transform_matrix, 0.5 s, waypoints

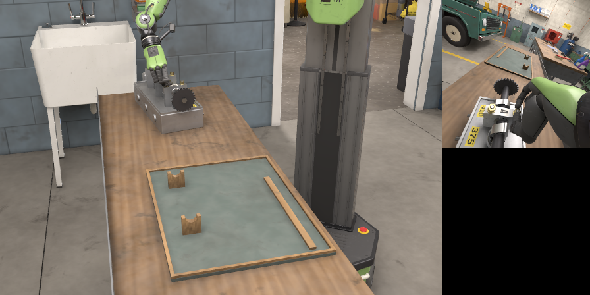R 427 -468 1002, -10 20 -97, 89 46 0, 2, tips 16 34 106, 19 58 109, 7 45 63, -11 43 55. Base. Camera 1910 306 1562, -84 -33 -43, -36 93 -1
matrix: -0.444 0.890 -0.101 0.427 0.867 0.456 0.204 -0.468 0.227 0.003 -0.974 1.002; gripper: 0.002; thumb: 0.016 0.034 0.106; index: 0.019 0.058 0.109; middle: 0.007 0.045 0.063; ring: -0.011 0.043 0.055
base: 0.000 0.000 0.000

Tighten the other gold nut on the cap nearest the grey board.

matrix: -0.435 0.894 -0.107 0.426 0.869 0.448 0.209 -0.471 0.235 -0.002 -0.972 1.000; gripper: 0.010; thumb: 0.016 0.030 0.107; index: 0.019 0.064 0.109
